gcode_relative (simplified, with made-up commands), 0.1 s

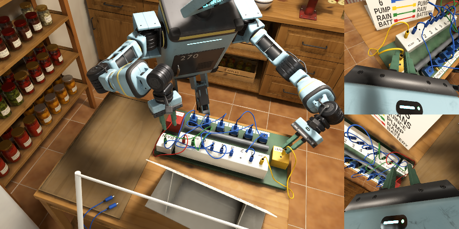R 544 -279 237, 16 10 -98, 19 -98 -7, 31. L 707 153 137, 12 -76 -63, -99 -17 1, 13. Base. Camera 1198 -462 1023, -65 19 -73, 28 96 1

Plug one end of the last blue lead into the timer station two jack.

T1 G91 G1 X2.6 Y-15.6 Z-5.3 A-0.6 B0.0 C-4.0 S30.7
T2 G91 G1 X-0.1 Y-0.1 Z-2.8 A0.0 B0.0 C0.0 S0.0
